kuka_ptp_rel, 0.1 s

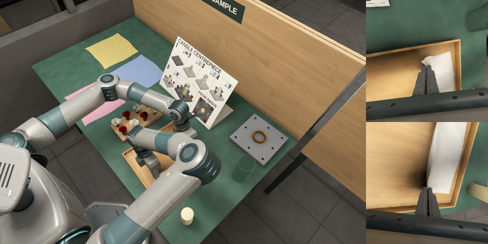R joints 114 7 -121 120 -74 75 -75, 430 -72 38, -2 -35 -94, -6 -93 35, 2. L joints 83 15 -84 86 -89 75 -114, 625 -84 38, -2 -35 -93, -6 -93 35, 2. Torso joints 594. Base. Camera 261 -424 1078, 37 40 -84, 75 -67 1

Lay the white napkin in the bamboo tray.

R: PTP_REL {A1 -0.32, A2 -0.46, A3 -0.08, A4 -0.52, A5 0.10, A6 0.17, A7 -0.03}
R: GRIP(0.0)
L: PTP_REL {A1 -0.36, A2 0.38, A3 0.11, A4 0.09, A5 0.08, A6 -0.33, A7 -0.41}
L: GRIP(2.5)
